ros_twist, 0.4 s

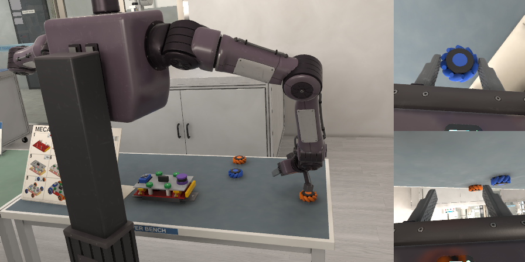R 504 -328 865, 55 61 -57, -74 67 0, 72. L 382 425 951, 0 -1 -100, -85 -53 1, 58. Base. Camera -735 -740 1482, 80 50 -32, 50 -86 -9

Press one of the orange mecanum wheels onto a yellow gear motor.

right_twist: {linear: {x: 0.002, y: 0.006, z: 0.001}, angular: {x: 0.00, y: 0.00, z: 0.00}}
right_gripper: {position: 0.072}
left_twist: {linear: {x: 0.001, y: 0.005, z: -0.003}, angular: {x: -0.01, y: 0.00, z: 0.00}}
left_gripper: {position: 0.049}
cmd_vel: {linear: {x: -0.004, y: -0.013}, angular: {z: -0.030}}
